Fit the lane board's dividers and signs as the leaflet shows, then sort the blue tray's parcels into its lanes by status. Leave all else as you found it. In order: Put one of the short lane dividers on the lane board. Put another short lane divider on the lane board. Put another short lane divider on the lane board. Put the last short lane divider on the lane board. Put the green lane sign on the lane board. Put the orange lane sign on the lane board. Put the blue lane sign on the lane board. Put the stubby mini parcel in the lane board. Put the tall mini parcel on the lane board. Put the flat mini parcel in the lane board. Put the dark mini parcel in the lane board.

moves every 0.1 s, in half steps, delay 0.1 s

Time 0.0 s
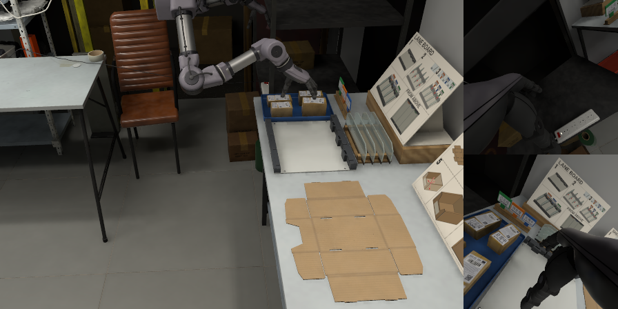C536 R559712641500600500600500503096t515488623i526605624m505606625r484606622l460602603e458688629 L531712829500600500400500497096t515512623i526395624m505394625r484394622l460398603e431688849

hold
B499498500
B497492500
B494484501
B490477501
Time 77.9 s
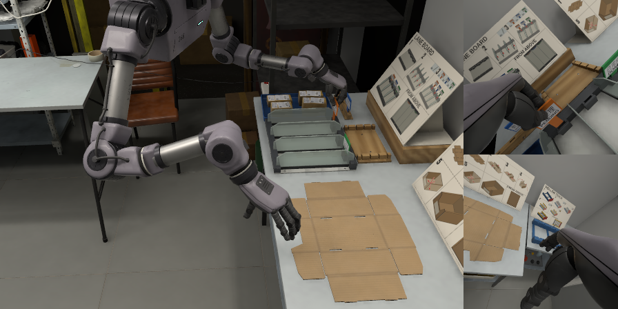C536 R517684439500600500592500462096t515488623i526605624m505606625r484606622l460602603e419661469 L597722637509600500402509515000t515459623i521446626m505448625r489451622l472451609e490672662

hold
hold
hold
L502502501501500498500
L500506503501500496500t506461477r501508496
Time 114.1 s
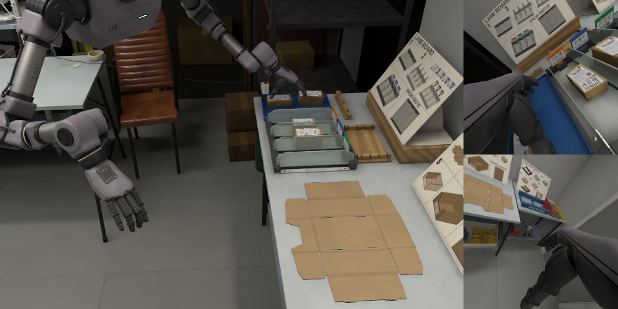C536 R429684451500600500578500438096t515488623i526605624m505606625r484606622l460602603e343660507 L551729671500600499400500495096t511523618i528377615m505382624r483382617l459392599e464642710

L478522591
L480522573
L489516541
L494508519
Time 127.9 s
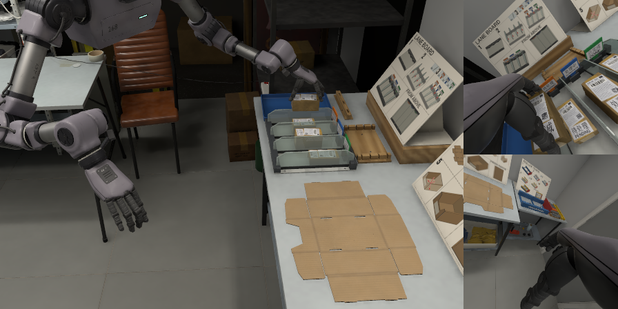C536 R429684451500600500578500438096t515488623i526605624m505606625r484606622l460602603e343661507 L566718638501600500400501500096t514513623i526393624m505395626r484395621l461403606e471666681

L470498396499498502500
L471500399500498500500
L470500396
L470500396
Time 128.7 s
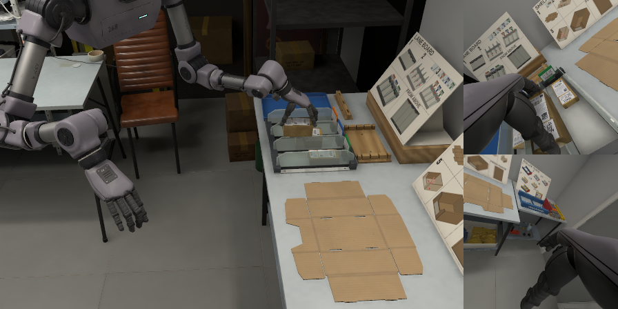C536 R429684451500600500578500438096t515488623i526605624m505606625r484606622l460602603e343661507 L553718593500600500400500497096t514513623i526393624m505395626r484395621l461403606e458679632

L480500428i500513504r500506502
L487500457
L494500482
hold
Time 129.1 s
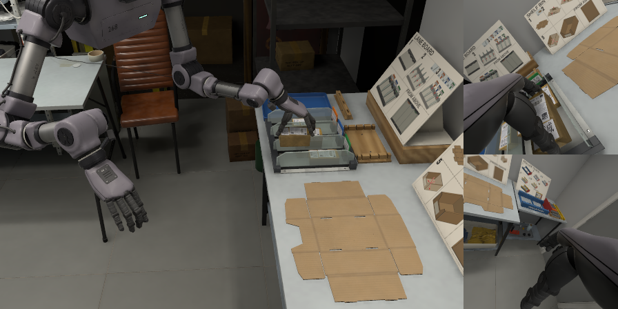C536 R429684451500600500578500438096t515488623i526605624m505606625r484606622l460602603e343661507 L550718582500600500400500498096t514513623i526393624m505395626r484395622l461403606e455678622

hold
hold
hold
L500520500497498497500
L497540500497498495500
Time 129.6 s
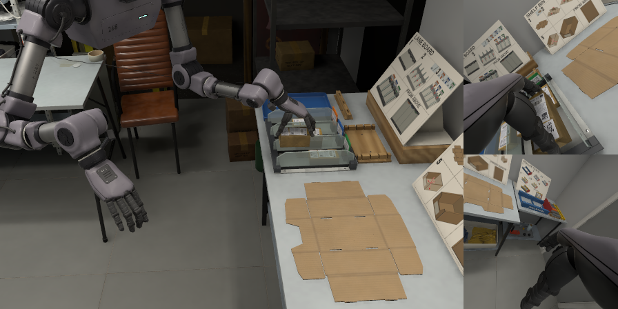C536 R429684451500600500578500438096t515488623i526605624m505606625r484606622l460602603e343661507 L550719582501600499400501497096t514513623i526393624m505395626r484395622l461403606e455678623

L494554500497500495500
L496558499497500495500
L500542500
L504524501498500499500
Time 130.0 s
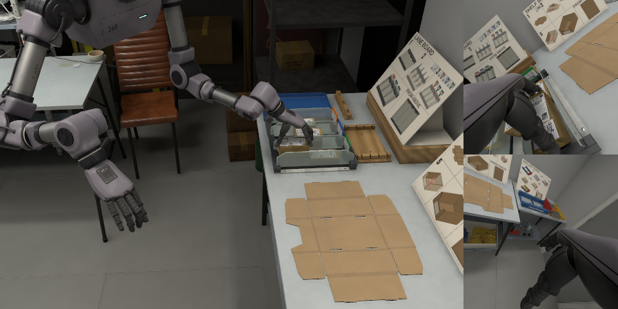C536 R429684451500600500578500438096t515488623i526605624m505606625r484606622l460602603e343661507 L549731582504600497400504497096t514513623i526393624m505395626r484395622l461403606e453679624

L507512501
L508508499t501474505i500513504r500505501
L506510500i500513504r500505501
L503514500i500512504r500505501
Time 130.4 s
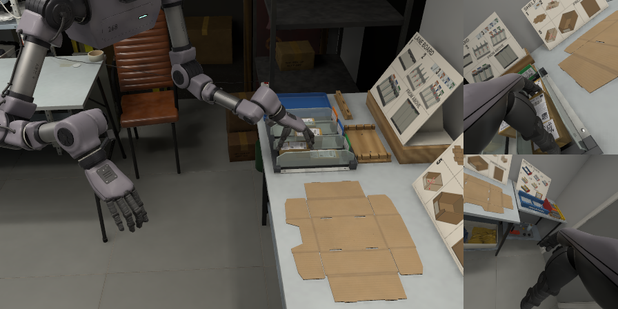C536 R429684451500600500578500438096t515488623i526605624m505606625r484606622l460602603e343661507 L551733582505600497400505497096t514513623i526393624m505395626r484395622l461403606e454679625

L500520500i500512504r500505501
L500524500i500512504r500505501
L500520500i500512504r500505501
L500514500i500512504r500505501
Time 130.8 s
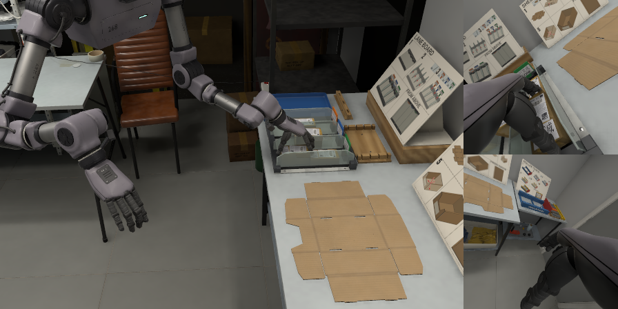C536 R429684451500600500578500438096t515488623i526605624m505606625r484606622l460602603e343661507 L551738582505600497400505497096t514513623i526393624m505395626r484395622l461403606e455679625

L500506500i500512504r500506501
Li500512504r500506501
Li500512504r500506501
Li500512504r500506501
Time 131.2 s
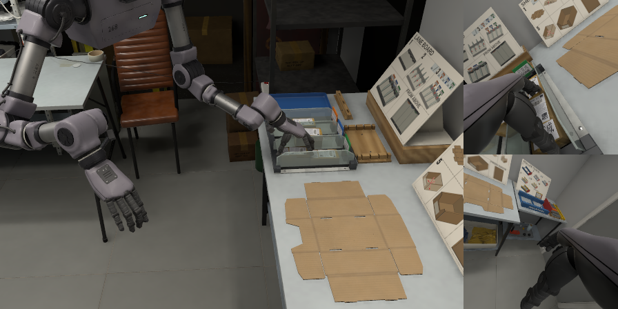C536 R429684451500600500578500438096t515488623i526605624m505606625r484606622l460602603e343661507 L551739582505600497400505497096t514513623i526394624m505395626r484395622l461403606e455679625

Lt498504499i501494498m500492499r499492498l499495497
Lt497512494i500495498m500489497r499490497l499496498
Lt497515492m500489497r499490496
Lt498510495i500496498m500494499r499493497l499496498
Lt500500501i500495498m500499501r500498500l499496497
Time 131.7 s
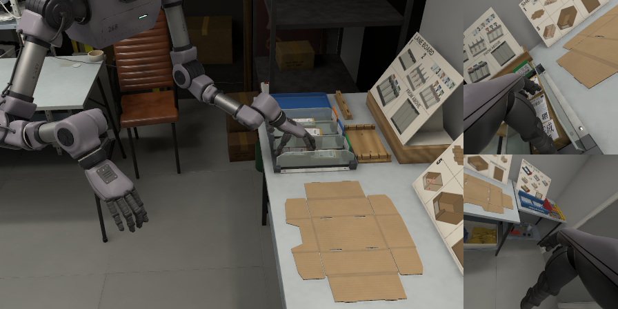C536 R429684451500600500578500438096t515488623i526605624m505606625r484606622l460602603e343661507 L551739582505600497400505497096t511523618i526389622m505385624r483386619l461400604e455679625

Lt501495503m500502501r500501501l499496497
Lt501495502
Li500496498l499497498
Lt500499501i500496498
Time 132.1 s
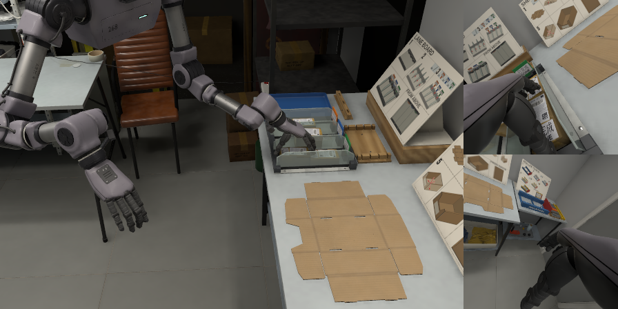C536 R429684451500600500578500438096t515488623i526605624m505606625r484606622l460602603e343661507 L551739582505600497400505497096t511521619i527386621m505385624r483384619l460398603e455679625

Lt500497502i500496498
Lt500498501i500496498l499497498
Lt500501500i500496498
hold
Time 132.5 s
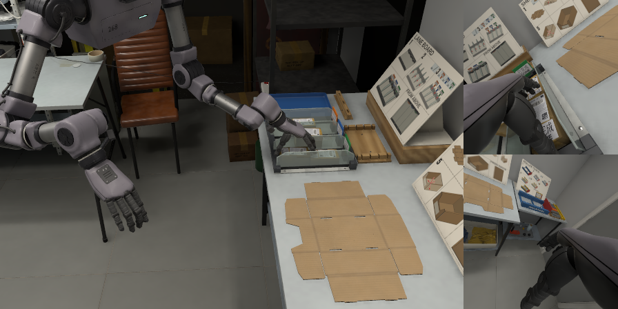C536 R429684451500600500578500438096t515488623i526605624m505606625r484606622l460602603e343661507 L551739582505600497400505497096t512519620i527381618m505385624r483385619l460397603e455679625

Ll499497498
L500492500
L500480500l499497498
L500456500l499497498
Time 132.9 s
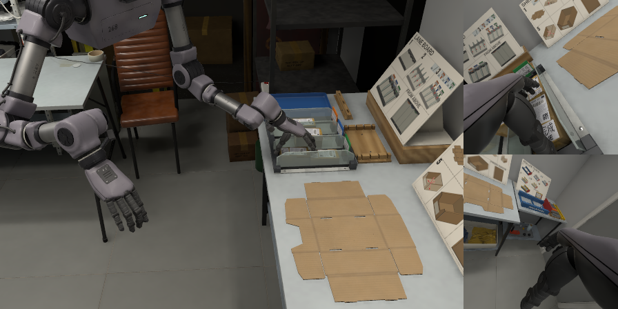C536 R429684451500600500578500438096t515488623i526605624m505606625r484606622l460602603e343661507 L551737582505600497400505497096t511521619i527380618m505385624r483385619l460396602e455679625

L499432502
L496420515
L488418532502500501500
L479432558503500503500
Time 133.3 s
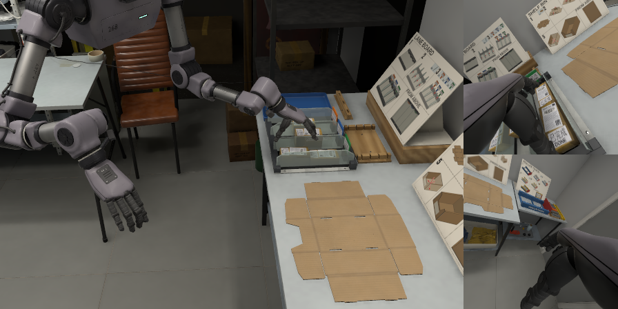C536 R429684451500600500578500438096t515488623i526605624m505606625r484606622l460602603e343660507 L549720585505600497400505497096t511521619i528380618m505385624r483385619l460395601e452679627

L472444579502500504500
L468452591502500504500
L468456591503500505500
L467458588
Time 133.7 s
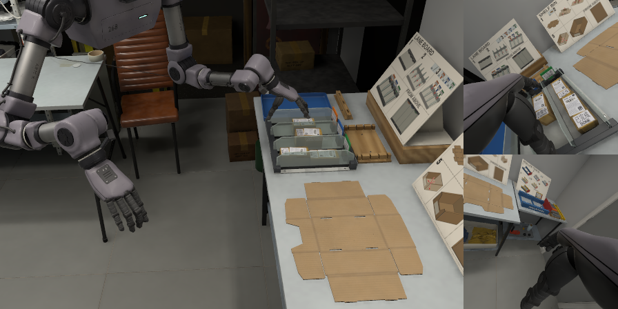C536 R429684451500600500578500438096t515488623i526605624m505606625r484606622l460602603e343660507 L543710601503600498400503497096t511521619i528380618m505385624r483385619l460395601e449681639

L471462580503500503500
L479472561503500503500
L488482539
L493490518
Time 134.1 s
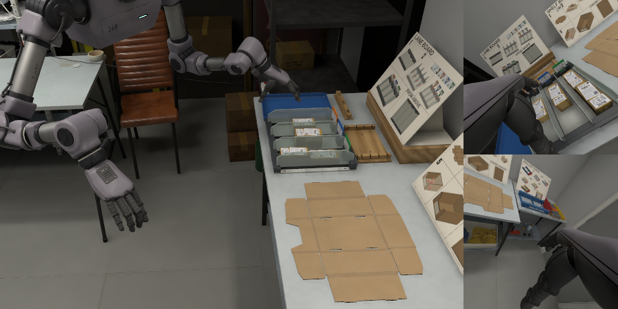C536 R429684451500600500578500438096t515488623i526605624m505606625r484606622l460602603e343660507 L538703617501600499400501497096t511521619i528380618m505385624r483385619l460395601e448679659

L498496506502500501500
L500500500
hold
hold
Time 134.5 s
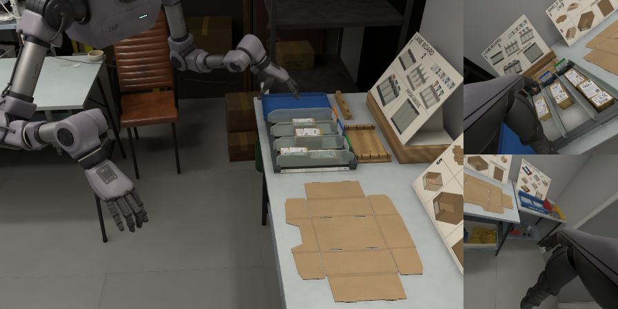C536 R429684451500600500578500438096t515488623i526605624m505606625r484606622l460602603e343660507 L537702618500600500400500497096t511521619i527380618m505385624r483385619l460395601e448678663

hold
hold
hold
hold
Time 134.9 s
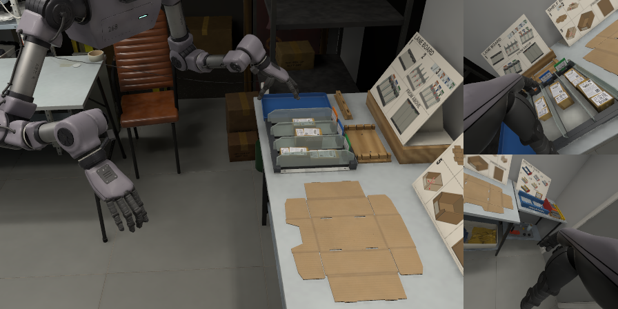C536 R429684451500600500578500438096t515488623i526605624m505606625r484606622l460602603e343661507 L537702618500600500400500497096t511521619i528380618m505385624r483385619l460395601e448678662

hold
hold
hold
hold
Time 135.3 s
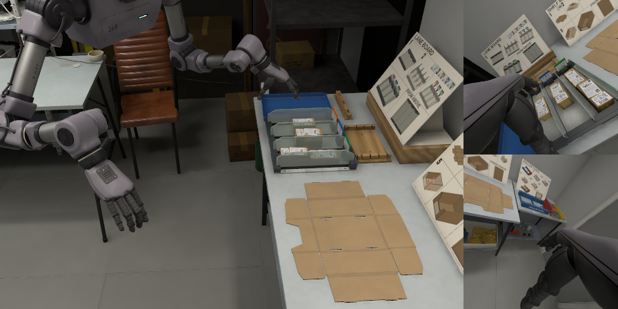C536 R429684451500600500578500438096t515488623i526605624m505606625r484606622l460602603e343661507 L537702618500600500400500497096t511521619i528380618m505385624r483385619l460395601e448678662

done
